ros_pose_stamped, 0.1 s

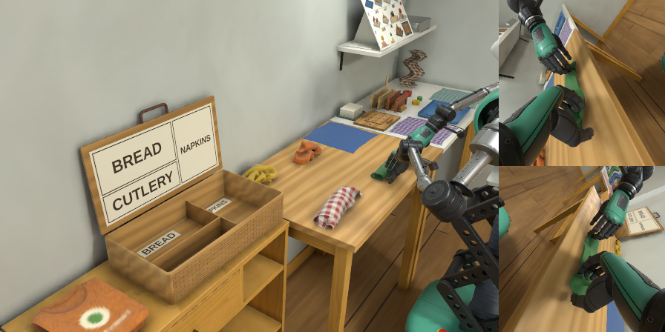R 400 -142 826, 40 -3 -92, 12 99 2, 44, tips 15 18 124, 21 77 125, 4 77 125, -13 76 122, -28 78 109. L 395 62 824, 38 5 -92, -14 99 0, 44, tips 15 -17 124, 21 -76 125, 4 -76 125, -13 -74 122, -29 -76 110. Base. Camera -127 1665 1712, 53 -71 -46, -80 -60 0
right_pose: {position: {x: 0.3998, y: -0.1418, z: 0.8264}, orientation: {x: 0.061, y: 0.977, z: -0.005, w: 0.204}}
right_gripper: {position: 0.0441}
right_thumb: {thumb_x: 0.0148, thumb_y: 0.0177, thumb_z: 0.1243}
right_index: {index_x: 0.0209, index_y: 0.0769, index_z: 0.1252}
right_middle: {middle_x: 0.0040, middle_y: 0.0768, middle_z: 0.1255}
right_ring: {ring_x: -0.0129, ring_y: 0.0763, ring_z: 0.1217}
right_little: {little_x: -0.0280, little_y: 0.0775, little_z: 0.1094}
left_pose: {position: {x: 0.3949, y: 0.0621, z: 0.8239}, orientation: {x: -0.071, y: 0.978, z: 0.014, w: 0.195}}
left_gripper: {position: 0.0435}
left_thumb: {thumb_x: 0.0153, thumb_y: -0.0171, thumb_z: 0.1243}
left_index: {index_x: 0.0208, index_y: -0.0758, index_z: 0.1250}
left_middle: {middle_x: 0.0036, middle_y: -0.0756, middle_z: 0.1250}
left_ring: {ring_x: -0.0128, ring_y: -0.0742, ring_z: 0.1218}
left_little: {little_x: -0.0285, little_y: -0.0761, little_z: 0.1098}
base: {forward: 0.0000, left: 0.0000, turn_left: 0.000}

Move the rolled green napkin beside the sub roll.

right_pose: {position: {x: 0.3987, y: -0.1423, z: 0.8249}, orientation: {x: 0.062, y: 0.980, z: -0.003, w: 0.192}}
right_gripper: {position: 0.0459}
right_thumb: {thumb_x: 0.0145, thumb_y: 0.0161, thumb_z: 0.1242}
right_index: {index_x: 0.0209, index_y: 0.0774, index_z: 0.1252}
right_middle: {middle_x: 0.0040, middle_y: 0.0771, middle_z: 0.1255}
right_ring: {ring_x: -0.0128, ring_y: 0.0763, ring_z: 0.1215}
right_little: {little_x: -0.0274, little_y: 0.0794, little_z: 0.1089}
left_pose: {position: {x: 0.3941, y: 0.0628, z: 0.8234}, orientation: {x: -0.071, y: 0.981, z: 0.011, w: 0.182}}
left_gripper: {position: 0.0454}
left_thumb: {thumb_x: 0.0154, thumb_y: -0.0163, thumb_z: 0.1243}
left_index: {index_x: 0.0207, index_y: -0.0769, index_z: 0.1254}
left_middle: {middle_x: 0.0036, middle_y: -0.0769, middle_z: 0.1249}
left_ring: {ring_x: -0.0124, ring_y: -0.0775, ring_z: 0.1214}
left_little: {little_x: -0.0279, little_y: -0.0798, little_z: 0.1091}
